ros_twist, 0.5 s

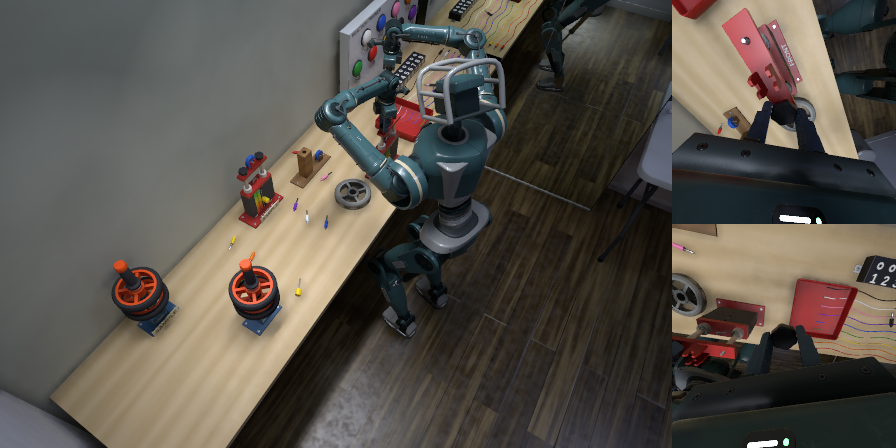R 495 -188 333, 0 1 -100, 62 -79 -1, 33. L 341 -11 284, 1 -1 -100, -91 42 -1, 33. Base. Camera -563 1029 1521, 44 -38 -81, -67 -74 -1

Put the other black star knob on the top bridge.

right_twist: {linear: {x: 0.000, y: 0.000, z: 0.000}, angular: {x: 0.00, y: 0.00, z: 0.00}}
right_gripper: {position: 0.001}
left_twist: {linear: {x: 0.001, y: -0.001, z: 0.000}, angular: {x: 0.04, y: -0.01, z: -1.97}}
left_gripper: {position: 0.027}
cmd_vel: {linear: {x: 0.000, y: 0.000}, angular: {z: 0.000}}
